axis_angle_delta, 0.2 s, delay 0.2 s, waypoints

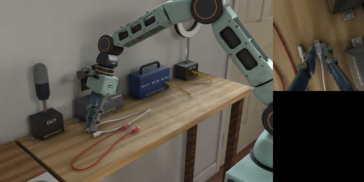R 565 267 23, 2 34 -94, 100 -6 0, 15. Base. Camera -254 838 575, 66 -64 -40, -70 -72 -1

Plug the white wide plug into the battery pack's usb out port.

position: -0.1 -1.6 1.9; rotation: -0.38 -0.84 -0.38 0.4; gripper: 0.8
base: 0.0 0.0 0.0
